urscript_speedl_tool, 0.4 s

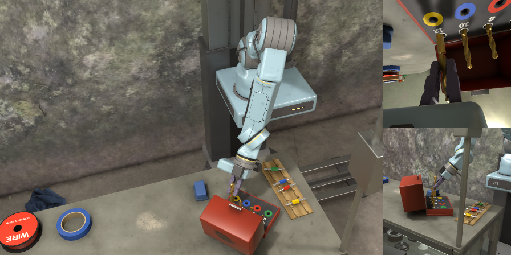R 59 1153 907, -35 78 -52, 84 1 -55, 10. Camera 1250, -5 69 73, 100 7 0

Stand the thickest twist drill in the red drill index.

speedl(in_tool([-0.012, -0.002, 0.015, 0.00, 0.00, 0.00]), a=5)
rq_move(255)
